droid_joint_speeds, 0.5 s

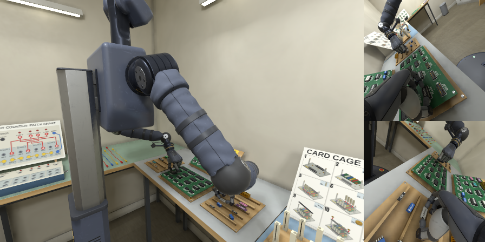R joints 14 41 -39 81 82 -62 -85, 400 -228 -2, 0 0 -100, -2 100 0, 19, tips 17 23 106, 17 69 107, 7 44 75, -10 40 66, -21 39 59. L joints 9 35 -42 96 65 -59 -63, 357 117 16, 0 0 -100, -1 100 0, 16, tips 18 -25 107, 17 -67 108, 6 -45 63, -10 -42 56, -22 -41 51. Torso joints 861. Base. Camera -169 -650 506, 60 78 -18, 79 -61 0

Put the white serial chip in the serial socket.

[0.00, 0.00, 0.00, 0.00, 0.00, 0.00, 0.00, 0.85, 0.001, 0.004, -0.002, 0.001, -0.008, -0.002, 0.000, 0.000, -0.004, 0.000, 0.000, -0.004, 0.000, 0.000, -0.003, 0.00, 0.02, 0.01, 0.04, 0.01, -0.02, 0.02, 0.93, 0.000, -0.013, -0.001, 0.001, 0.013, 0.000, 0.000, 0.002, 0.022, 0.001, 0.003, 0.019, 0.000, 0.004, 0.018, 0.000, 0.000, 0.000, 0.000]
